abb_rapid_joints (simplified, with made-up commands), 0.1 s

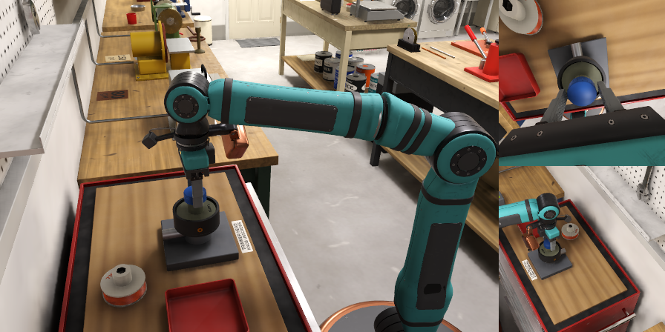R joints 36 -4 88 0 96 163, 504 -323 153, 0 0 -100, -33 -94 0, 58. Camera 865 382 687, -50 -70 -51, -81 58 1
MoveAbsJ [36.1,-3.9,87.9,-0.1,95.7,163.2], v10, fine, tool0;
g_MoveTo 57.8;

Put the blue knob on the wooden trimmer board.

MoveAbsJ [36.0,-3.8,87.7,-0.1,96.0,149.9], v10, fine, tool0;
g_MoveTo 22.0;
